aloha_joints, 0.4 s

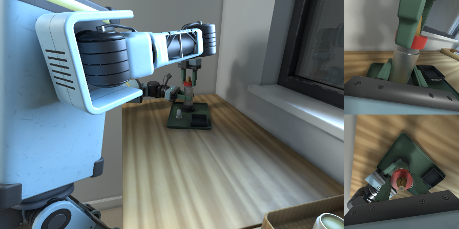R joints 110 11 -96 55 -84 87 -132, 613 -97 154, 0 0 -100, -9 -100 0, 53. L joints 60 0 -38 54 106 -43 97, 616 -107 80, 30 -95 -11, -95 -30 0, 47. Torso joints 476. Base. Camera -222 -613 421, 73 54 -41, 59 -80 -1
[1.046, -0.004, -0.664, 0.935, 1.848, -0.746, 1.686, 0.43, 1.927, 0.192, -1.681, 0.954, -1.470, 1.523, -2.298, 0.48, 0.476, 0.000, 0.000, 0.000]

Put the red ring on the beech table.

[1.048, -0.003, -0.668, 0.933, 1.845, -0.746, 1.688, 0.34, 1.920, 0.192, -1.663, 0.952, -1.487, 1.532, -2.865, 0.37, 0.476, 0.000, 0.000, 0.000]
